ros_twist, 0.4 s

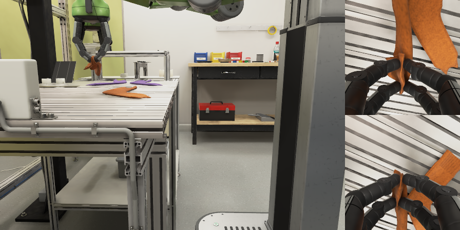R 575 -33 911, 0 0 -100, -89 -45 0, 1, tips 19 -9 146, 18 7 146, -18 1 145, -18 -16 145. L 513 141 911, 0 0 -100, -98 -20 0, 1, tips 19 7 147, 18 -10 147, -18 -8 147, -18 8 147. Base. Camera 276 848 891, 4 -98 -19, -100 -4 -1

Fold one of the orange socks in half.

right_twist: {linear: {x: -0.007, y: -0.001, z: -0.004}, angular: {x: 0.00, y: 0.00, z: 0.22}}
right_gripper: {position: 0.000}
right_thumb: {thumb_x: 0.000, thumb_y: 0.000, thumb_z: 0.000}
right_index: {index_x: 0.000, index_y: 0.000, index_z: 0.000}
right_middle: {middle_x: 0.000, middle_y: 0.000, middle_z: 0.000}
right_ring: {ring_x: 0.000, ring_y: 0.000, ring_z: 0.000}
left_twist: {linear: {x: -0.007, y: -0.003, z: -0.004}, angular: {x: 0.00, y: 0.00, z: -0.20}}
left_gripper: {position: 0.000}
left_thumb: {thumb_x: 0.000, thumb_y: 0.000, thumb_z: 0.000}
left_index: {index_x: 0.000, index_y: 0.000, index_z: 0.000}
left_middle: {middle_x: 0.000, middle_y: 0.000, middle_z: 0.000}
left_ring: {ring_x: 0.000, ring_y: 0.000, ring_z: 0.000}
cmd_vel: {linear: {x: 0.000, y: 0.000}, angular: {z: 0.000}}
